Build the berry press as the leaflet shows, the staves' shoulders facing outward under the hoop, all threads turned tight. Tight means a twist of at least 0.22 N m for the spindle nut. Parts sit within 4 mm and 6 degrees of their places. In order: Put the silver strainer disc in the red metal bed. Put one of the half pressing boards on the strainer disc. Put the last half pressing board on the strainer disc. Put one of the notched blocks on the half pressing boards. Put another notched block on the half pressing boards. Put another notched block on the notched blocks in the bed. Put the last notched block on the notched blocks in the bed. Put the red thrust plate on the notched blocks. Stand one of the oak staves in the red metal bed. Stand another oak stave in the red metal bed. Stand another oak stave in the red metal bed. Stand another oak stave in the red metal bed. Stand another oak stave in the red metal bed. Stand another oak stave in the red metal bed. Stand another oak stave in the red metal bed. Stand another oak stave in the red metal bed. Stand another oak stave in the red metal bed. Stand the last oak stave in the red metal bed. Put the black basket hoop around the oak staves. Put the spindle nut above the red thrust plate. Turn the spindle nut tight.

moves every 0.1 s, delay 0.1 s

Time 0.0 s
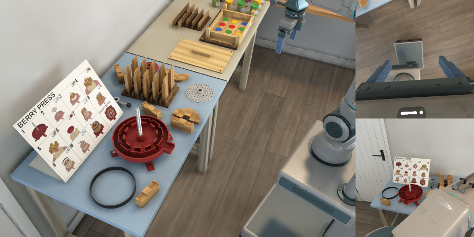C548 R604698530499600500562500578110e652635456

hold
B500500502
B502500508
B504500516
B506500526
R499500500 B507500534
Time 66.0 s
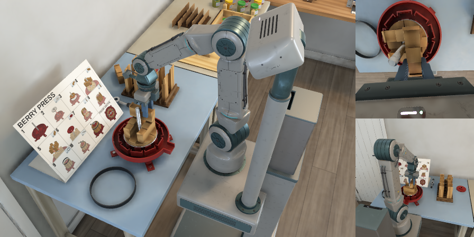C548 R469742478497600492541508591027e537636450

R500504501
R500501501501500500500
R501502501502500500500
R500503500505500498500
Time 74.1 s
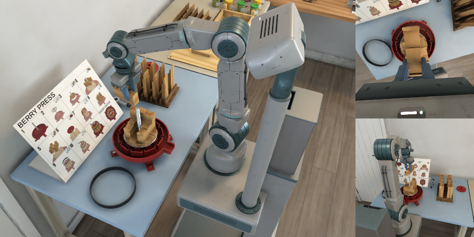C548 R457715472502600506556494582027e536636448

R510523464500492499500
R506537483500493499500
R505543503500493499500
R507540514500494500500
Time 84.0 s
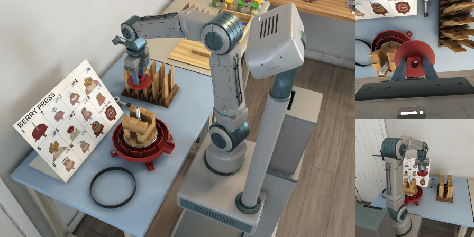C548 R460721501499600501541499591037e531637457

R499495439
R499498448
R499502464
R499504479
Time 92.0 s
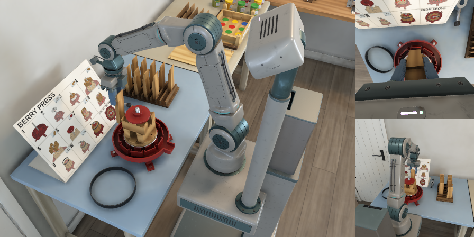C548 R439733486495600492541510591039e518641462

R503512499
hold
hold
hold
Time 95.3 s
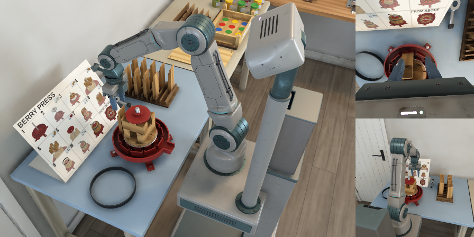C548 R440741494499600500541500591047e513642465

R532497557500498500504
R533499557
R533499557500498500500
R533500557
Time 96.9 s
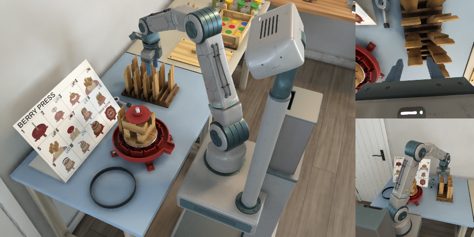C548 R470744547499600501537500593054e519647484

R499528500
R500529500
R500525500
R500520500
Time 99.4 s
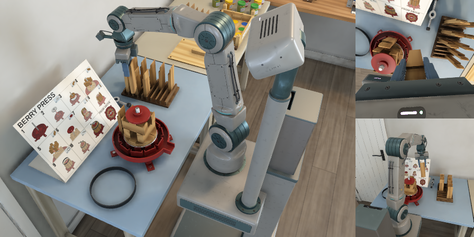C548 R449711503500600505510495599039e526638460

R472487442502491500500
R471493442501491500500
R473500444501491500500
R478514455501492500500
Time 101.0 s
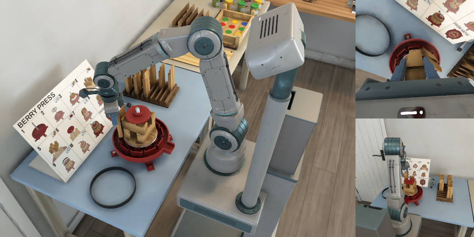C548 R439737467497599510480490597039e519639456

R499512500
R500514500
R500510500
R501506499
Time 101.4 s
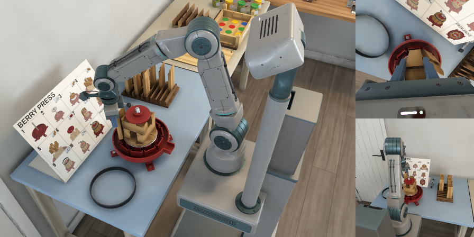C548 R438741467497599510480490597039e517640457

R500504499
R500502498
R500501498
R500503502497500500500
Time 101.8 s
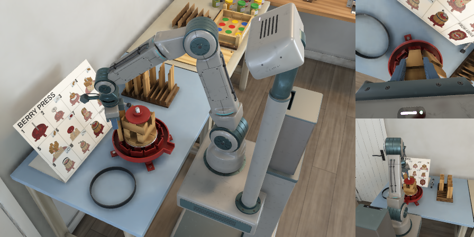C548 R439743467497599510480490597039e516640457

R499506505493500499500
R499510507491500499500
R499512506493500499500
R500512503e493504511
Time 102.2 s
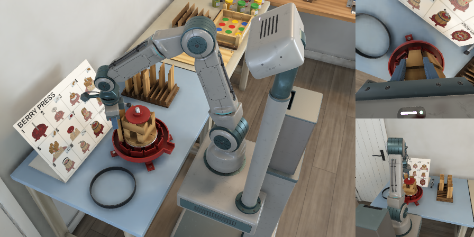C548 R438745468498600503480497598039e514641460

R500511501
R500506500
R500502500
hold
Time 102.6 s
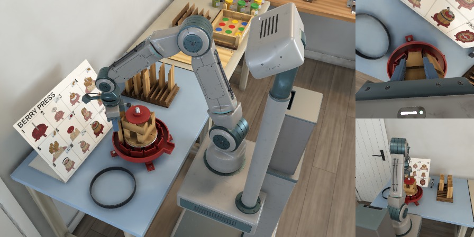C548 R438749469499600500480500598039e512643463

hold
R500500500500500500510
R500500500500500500505
hold
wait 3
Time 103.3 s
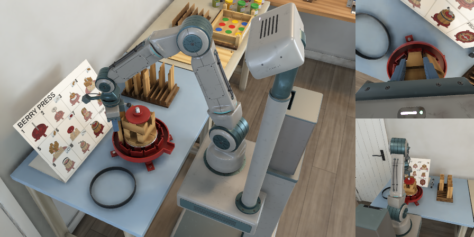C548 R438749469499600500480500598039e512643463

hold
hold
R497494499
R492485498
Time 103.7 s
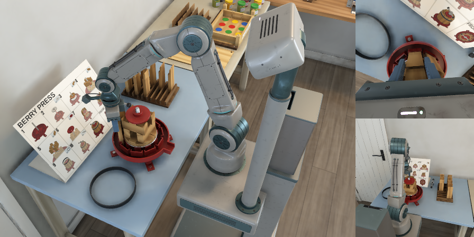C548 R438749469499600500480500598044e512643463

R489479505500501500500
R488480521500503500500
R489486540500507500503
R491492557500510500500
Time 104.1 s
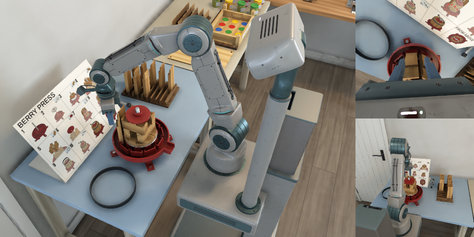C548 R434742474498600500483500598044e512643463

R494496566500512500500
R498498570500512500500
R504498569500513500503
R511498569500514500500
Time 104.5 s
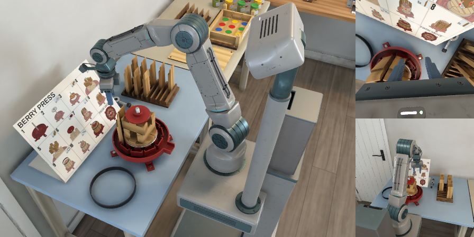C548 R431740500499600500499500600050e508646472

R520499567501514500500
R528499563501514500500
R535499559500514500503
R540499556500513500500
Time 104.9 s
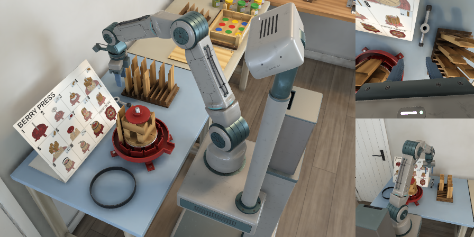C548 R440739527499600500519500598053e508649481

R540501552500511500500
R537503545501509500500
R528507534501507500500
R517511521500504500500
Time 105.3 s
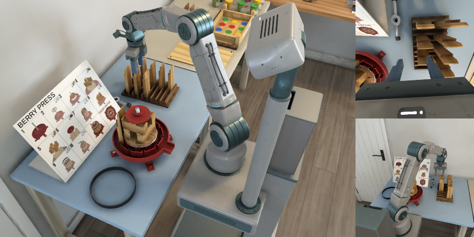C548 R455740548499600501533500594053e513651488

R508510509500502500500
R502506503
R500501500
hold
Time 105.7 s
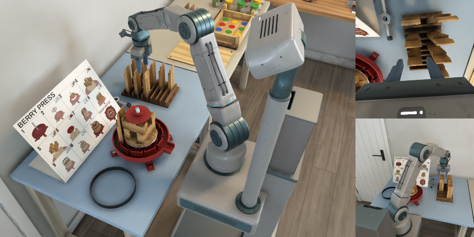C548 R458743552499600501536500593053e514652491

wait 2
R499510500
R499520500
R500528500
R500528500
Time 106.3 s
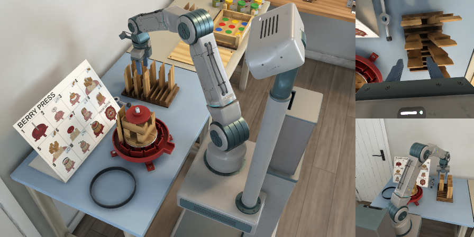C548 R458747552499600501536500593053e513653492

R500525500
R500520500
R500512500
R500505500500500500460
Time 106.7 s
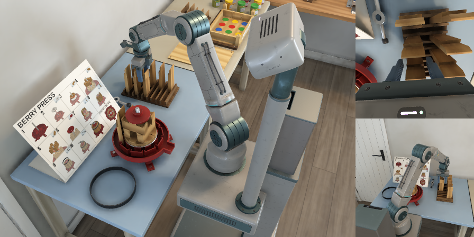C548 R458757552499600500536500593053e510656495

R500502500500500499460
R501501500500500500460e502501502
R501501500500500500490e503500502
R501499500500500500490e503500501
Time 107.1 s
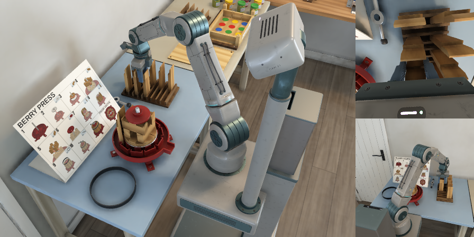C548 R458759552499600501536500593039e510657495

R500489500500500499490
R500476499
R500458498500497500500
R499445496501493500500
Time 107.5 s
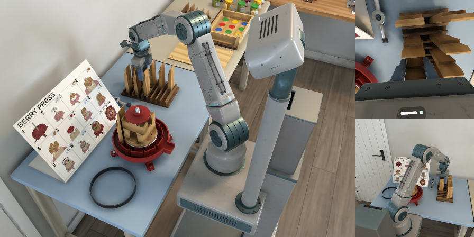C548 R458754552500600501536500593039e512655494

R498438489501489500500
R496438479501486500500
R494443467501484500500
R493450457501482499500
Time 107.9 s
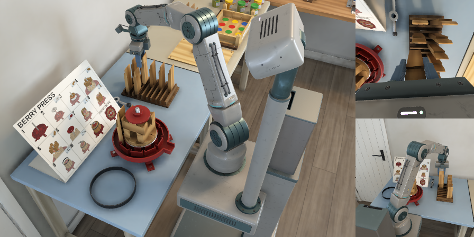C548 R457731547499600502523498597039e517648486

R491460447501481499500
R490468442502480500500
R489476439502480500500
R489481436501480500500
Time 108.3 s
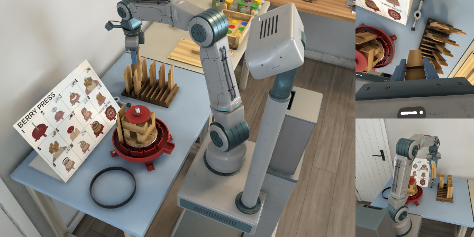C548 R454714527499600504496496600039e523641471

R489486435501480500500
R489488435501479500500
R488488434501479500500
R488489435501480501500
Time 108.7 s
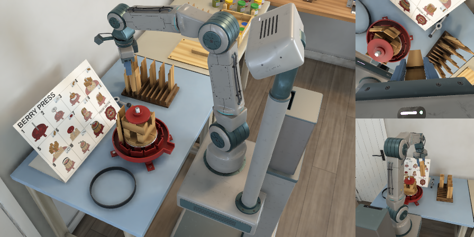C548 R450707500497600506468493594039e530637458

R488490434501481501500
R489493434501481501500
R488499434501482501500
R489506437501484501500
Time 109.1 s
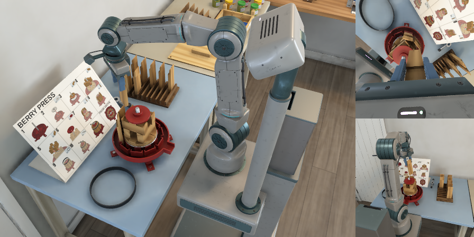C548 R446703473495600507443491582039e534636450

R491518448501486501500
R493532463500489500500
R498548482499494500500
R502557498
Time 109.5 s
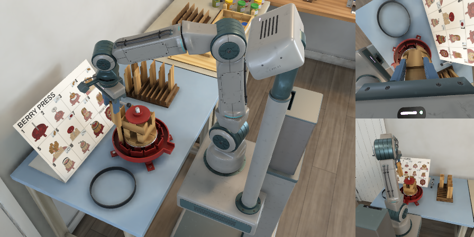C548 R442710452492599508428489568039e533636448

R510553510500499501500
R514543516
R513530513
R507521507
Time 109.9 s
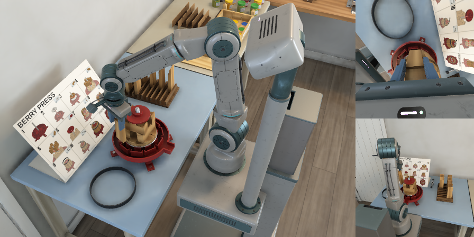C548 R445731454491599507426489567039e530637450

R502511503
hold
hold
hold
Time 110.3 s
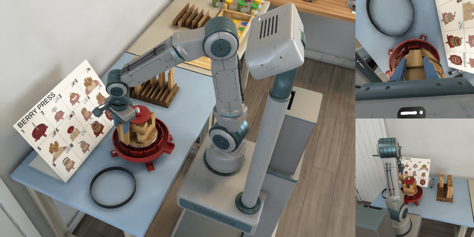C548 R447737456491599507426489567039e529637451

R500506499
R500511499
R499513499
R499510500
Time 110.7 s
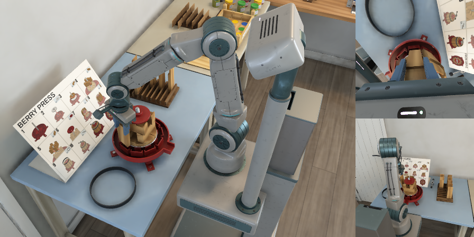C548 R447740455491599507426489567039e528637451

R500507500
R501504500
R502501498
R502501498499500500500
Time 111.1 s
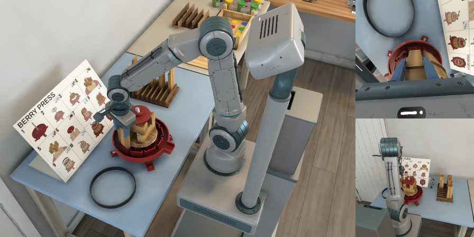C548 R447743455491599507426489567039e526638452

R499503501497500497500
R496506504495500495500
R495510505494500494500e481506519
R496512504495500495500
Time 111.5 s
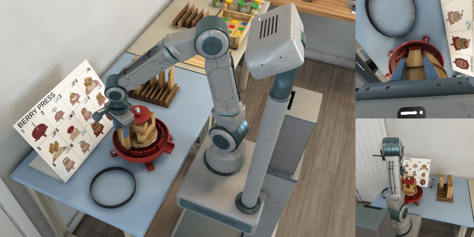C548 R446744456496600503426495567039e523638454

R498512502
R499511501
R500506500
hold
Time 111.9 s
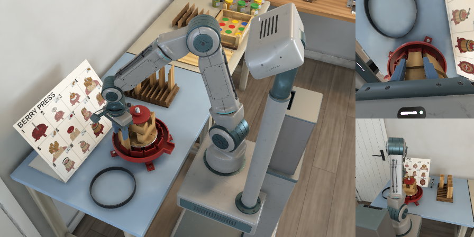C548 R445749457499600499426500567039e518640460

hold
R500500500
R500500500500500500510
R500500500500500500505
hold
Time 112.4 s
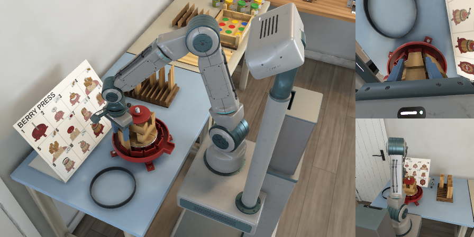C548 R445749457499600499426500567049e517640460

hold
R500498500
R496490496
R493479492500501500500
